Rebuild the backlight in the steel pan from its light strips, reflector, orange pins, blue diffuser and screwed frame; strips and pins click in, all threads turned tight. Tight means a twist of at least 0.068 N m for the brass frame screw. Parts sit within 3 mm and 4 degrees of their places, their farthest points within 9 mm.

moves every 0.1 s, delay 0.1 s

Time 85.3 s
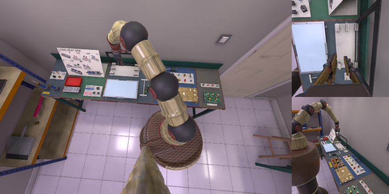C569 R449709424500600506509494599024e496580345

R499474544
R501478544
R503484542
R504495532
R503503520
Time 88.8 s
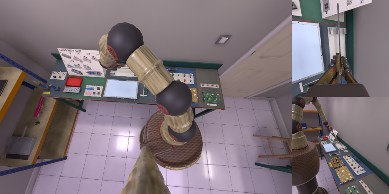C569 R446704399505582556507443582003e491564315

R499517451518500499500
R498521451519500499500
R497524453519500499500
R498529456520500499500
R499532458520500499500e460555472
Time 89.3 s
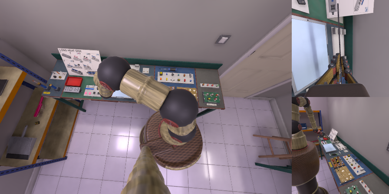C569 R444717375507557582505418557003e478581298

R499533458520500499500
R499533459520500499500
R499535466520500499500
R500539474519499498500
R500540480518499499500
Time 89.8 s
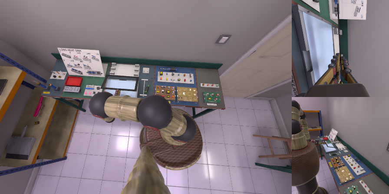C569 R443736356509523597502403523003e461618283

R501539484517499499500
R502534487515499499500
R502526490511499499500
R502516493507499500500e525542492
hold
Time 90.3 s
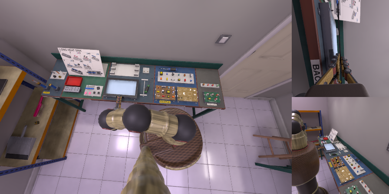C569 R443752349508498600500400498003e463651276

R502499499
R500497500500500500500
hold
R500500500
R498502500
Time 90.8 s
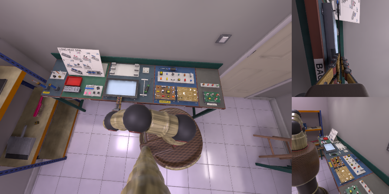C569 R442752349508498600500400498003e464652276

R498504501
R499504500
R501503500
R501502499
R501502499
